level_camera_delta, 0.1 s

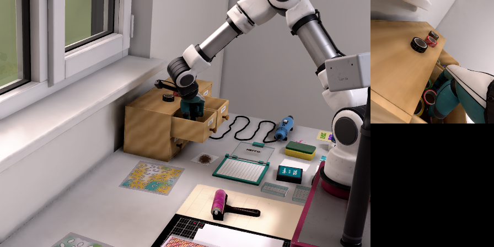R 68 716 1888, 8 100 -2, 35 -1 94, 20, tips 14 22 124, 16 70 125, 6 44 63, -10 42 56. Camera 831, 3 35 94, 100 -7 0

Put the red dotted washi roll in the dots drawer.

R502505500506500517485t502512498i501489498m500501500r500501500
